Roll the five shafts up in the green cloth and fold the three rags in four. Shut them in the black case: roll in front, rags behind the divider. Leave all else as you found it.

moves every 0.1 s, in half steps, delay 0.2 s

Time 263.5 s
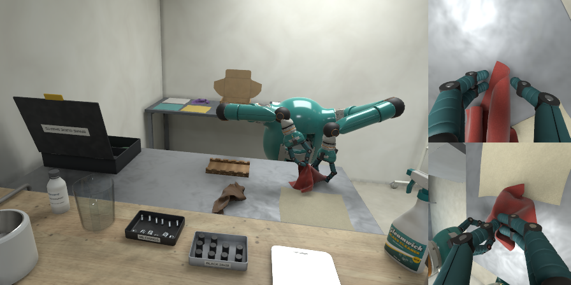C520 R602625530545584471412548503000t500492645i512505647m488506645e514585589 L631649543500600500555500417037t500527646i512474646m488473647e701565554

L500504500500500500500
hold
Lt500495499i500504500m500504500
hold
Lt500495500i500504500m500505500
L502504499t500496500i500504500m500504500
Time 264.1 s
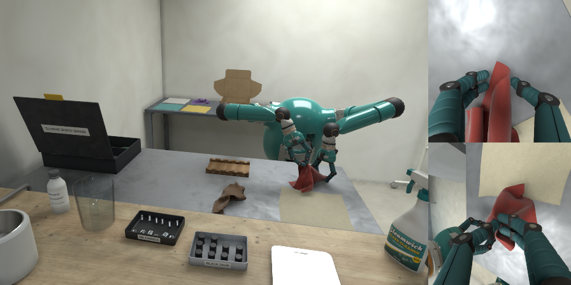C520 R602625530545584471412548503000t500492645i512505647m488506645e514585589 L631650543500600500555500416032t500524645i512476646m488476646e701565554

Lt500496500i500504500m500504500
Lt500496500i500504500m500504500
Lt500496500i500504500m500504500
Lt500496500i500504500m500504500
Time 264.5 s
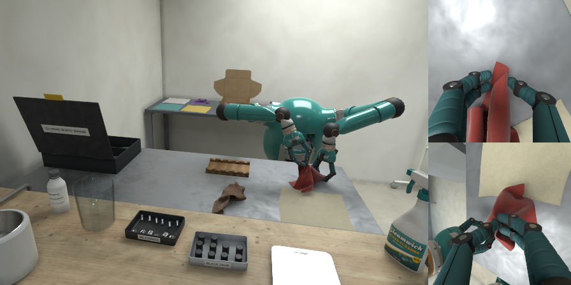C520 R602625530545584471412548503000t500492645i512505647m488506645e514585589 L631650543500600500555500416023t500520645i512480646m488480646e701565554

Lt500496500i500504500m500504500
Lt500496500i500504500m500504500
Lt500496500i500504500m500504500
Lt500496500i500504500m500504500
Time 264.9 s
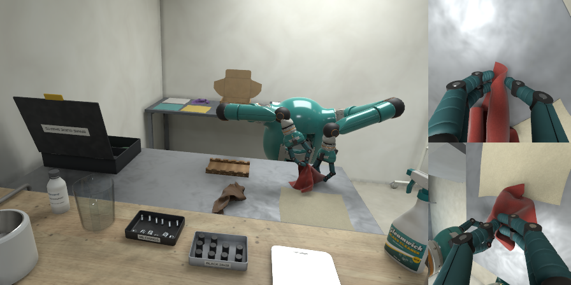C520 R602625530545584471412548503000t500492645i512505647m488506645e514585589 L631650543500600500555500416015t500516645i512484646m488484646e701565554

Lt500496500i500504500m500504500
Lt500496500i500504500m500504500
Lt500496500i500504500m500504500
Lt500496500i500504500m500504500
Lt500496500i500504500m500504500
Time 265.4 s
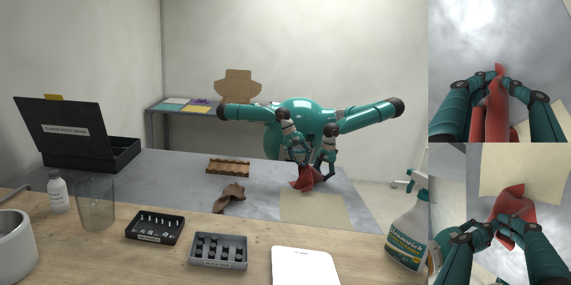C520 R602625530545584471412548503000t500492645i512505647m488506645e514585589 L631650543500600500555500416004t500511645i512490646m488490646e701565554

Lt500496500i500504500m500505500
Lt500495500i500504500m500505500
Lt500495500i500505500m500505500
Lt500494500i500505500m500506500
Lt500499499i500506499m500507499
Lt500495498i500504499m500505498
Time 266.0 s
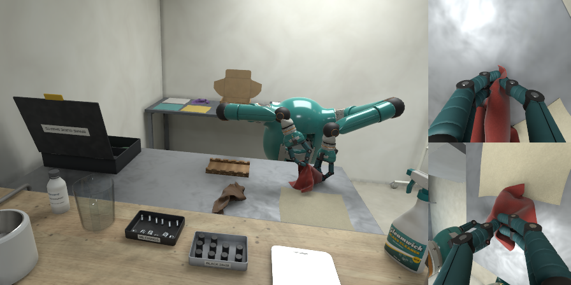C520 R602625530545584471412548503000t500492645i512505647m488506645e514585589 L631649543500600500555500416000t500508647i512494647m488493648e701565554

Lt500491496i500506497m500508496
Lt500489496i500506497m500508496
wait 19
L503500500
L503492500500502500500
L503484500500504500500
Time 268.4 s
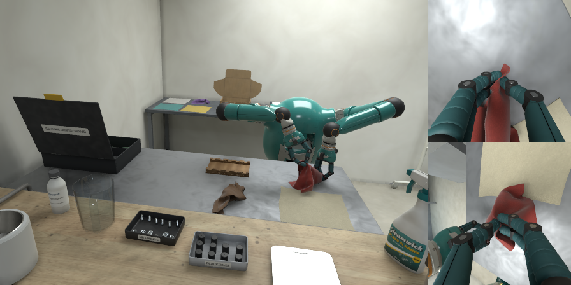C520 R602625530545584471412548503000t500492645i512505647m488506645e514585589 L631649543500600500555500416000t500507646i512496647m488494648e701565554

L501478502500504500500
L501474502500504500500e502484509
L502474503500506500500
L504470502501510502500
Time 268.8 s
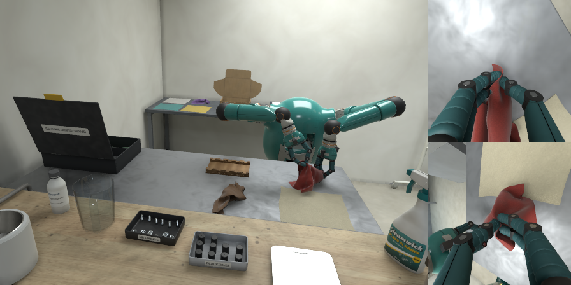C520 R602625530545584471412548503000t500492645i512505647m488506645e514585589 L631645543500600500552500415000t500506646i512495647m488494648e702563556

L505468503501514504500
L507464502499518508500
L509460505499524511500
L509456505500528516500
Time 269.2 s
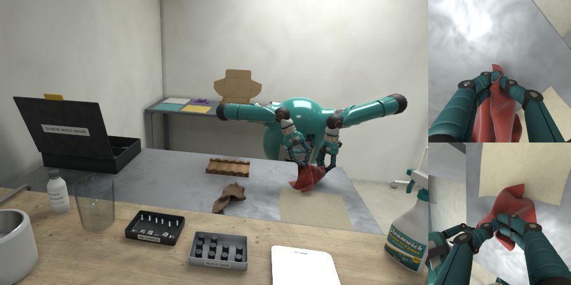C520 R602625530545584471412548503000t500492645i512505647m488506645e514585589 L632638544496600500543502410000t500506646i512495647m488494648e706561558

L509456505501530517500
L509460505501528517500
L509462505500528516500
L508466507498524514500
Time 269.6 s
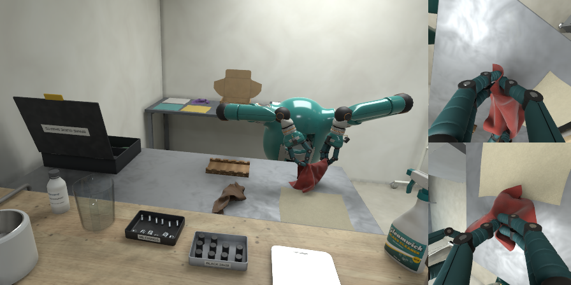C520 R602625530545584471412548503000t500492645i512505647m488506645e514585589 L634629545484599502523505403000t500506646i512495647m488494648e716562561

L507472505500518513500
L502486503501510507500
L500496500
hold
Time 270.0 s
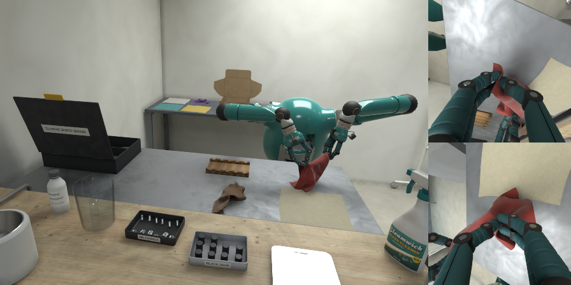C520 R602625530545584471412548503000t500492645i512505647m488506645e514585589 L635623546476597504509506401000t500506646i512495647m488494648e722563564

hold
hold
R498498501502500499500t500502499i500498499m500501500 L500498500500502500500
R496498501503502498500t500491500i500510500m500511501 L500496500498504501500
R494496499t500478501i500521501m500522502 L497494500
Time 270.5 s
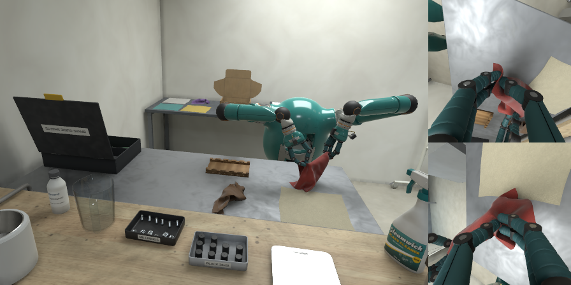C520 R602625530546584471413549503000t500492645i512505647m488507645e514585589 L635623546476597504508506401000t500506646i512495647m488494648e721563564

R494496499503502498500t500475501i500526500m500524501 L497492500497504502500
R493496501502502496500i500521500 L498492501497504502500
R493496501502504496500 L498492501497504502500
R494494502503504498500i500505500 L498490501497506502500
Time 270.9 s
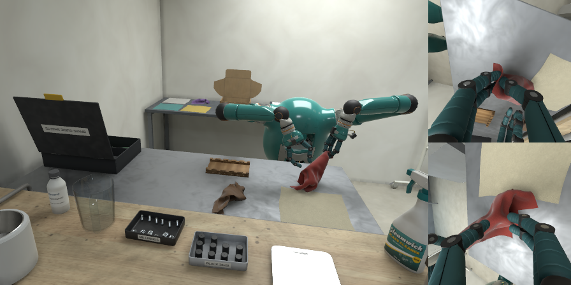C520 R600624530547584472414550506043t500469646i512528647m488530647e513585590 L635621546475597503505504400000t500506646i512495647m488494648e722562564

R494494502505504496500 L498490501497506502500
R493494501505504496500 L498490501497504502500e501492504
R490496500505504496500 L497488500497504502500e499490506
R488496501506506495500 L496488501497504502500
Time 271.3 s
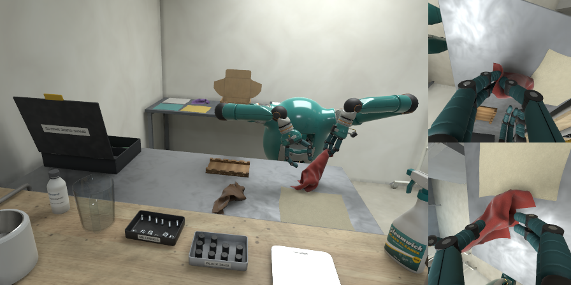C520 R599623530548583473415552510050t500466646i512533647m488533647e512585591 L634619546473596502501502400000t500506646i512495647m488494648e723562565

R490498503508508494500 L496488501497504502500
R488496504509510493500 L497484502497504502500
R487498505513512490500 L497482502497506502500
R483496508515516486500 L497480502497506502500
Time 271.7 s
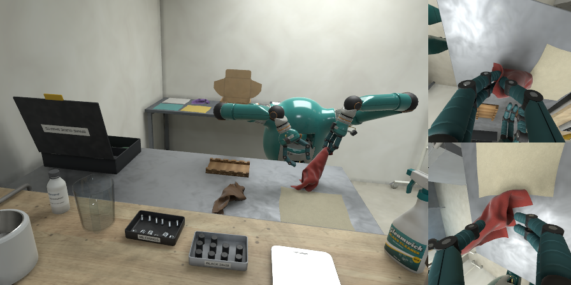C520 R596622531550582475418555517050t500466646i512533647m488533647e510585593 L633616546471596500498500400000t500506646i512495647m488494648e723561566

R482496509516518485500 L495478504497504502500
R481496512519520485500 L494474505498504504500
R481498515520522484500 L494474505498504504500
R481498515522522483500 L495474504497504502500
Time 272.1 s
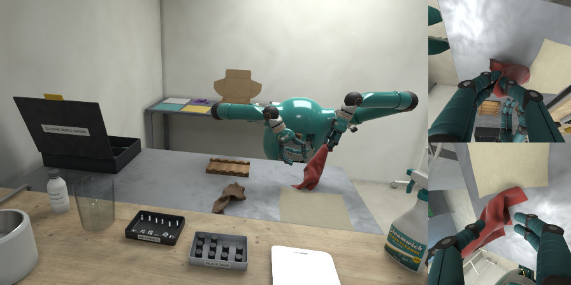C520 R593621533556580477428560534050t500466646i512533647m488533647e507586597 L632611547469595499494497400000t500506646i512495647m488494648e723560567

R481496515522524483500e481498528 L495474504497504502500
R480498516523524484500e483496526 L494474505497504502500
R481498518523522484500e484500525 L495474507497504502500
R482498516523522484500e484502525 L495474507497504502500
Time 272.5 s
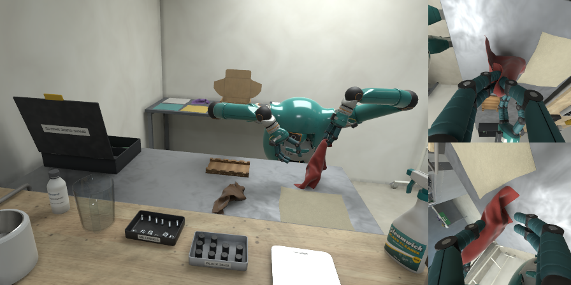C520 R589621537562576480444561556050t500466646i512533647m488533647e503586603 L631605548467594498492495400000t500506646i512495647m488494648e723558568

R482500516523522484500e484498528 L495474504497504502500
R487498515520520487500e485496527 L494472505497504502500
R488500517521520488500 L494474505497504502500
R488502517521518488500 L495478504
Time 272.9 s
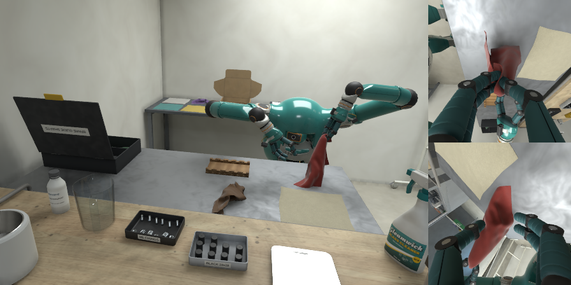C520 R585620540567572481461556574050t500466646i512533647m488533647e499586609 L630600549465594497489492401000t500506646i512495647m488494648e722556568

R490502516520516490500 L495476504497502502500
R492504519520516490500 L494476505
R492506522521516488500 L494474505498502501500
R493508523523516490500 L494476505498504501500
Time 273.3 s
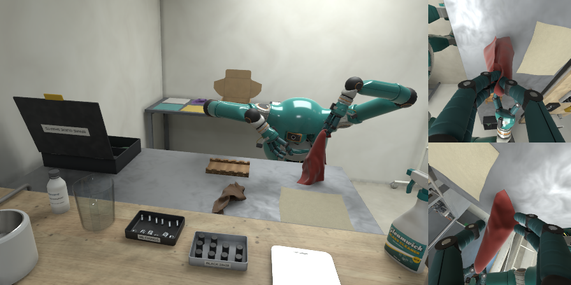C520 R583621544571569483476546586050t500466646i512533647m488533647e497586613 L629595550464593496487490401000t500506646i512495647m488494648e722555569

R493510523523516490500 L494476505
R494512525523518490500 L494474505498502501500
R493512526524518489500 L494474505497502502500
R493512526523516487500 L494476505
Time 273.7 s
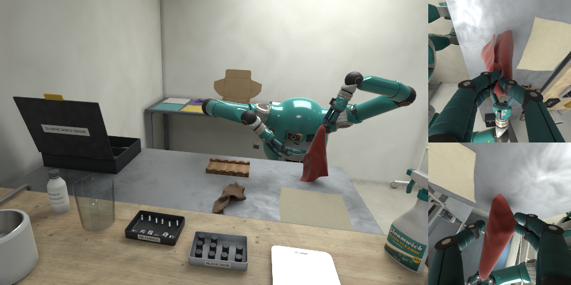C520 R582623549574566485491532594050t500466646i512533647m488533647e495586618 L627589551463593495485489402000t500506646i512495647m488494648e720553569

R494512525521516488500 L495476504498502501500e493500495
R496514524520514490500 L494478502498502501500
R497512522520514490500 L495480504
R497512522518514491500 L495480504498502501500
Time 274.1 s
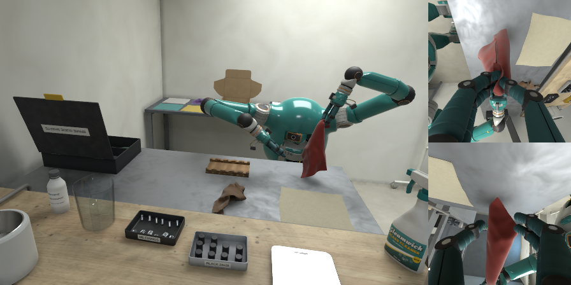C520 R581625555578561486505517598050t500466646i512533647m488533647e493586624 L626584552462592494484487402000t500506646i512495647m488494648e719553569

R496510521517512492500 L495480504
R496508518515510493500 L497484502
R497506512513508495500 L497488502
R498504507508504497500 L498492501
